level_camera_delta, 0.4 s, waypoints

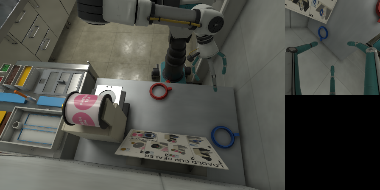R 269 638 356, 32 87 -38, 7 38 92, 119, tips 0 -66 200, 57 33 200, -57 33 199. Base. Camera 887, -8 91 41, 100 9 0

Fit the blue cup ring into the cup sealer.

R529555428504453520499t500500500i500500500m500500500 B500500500
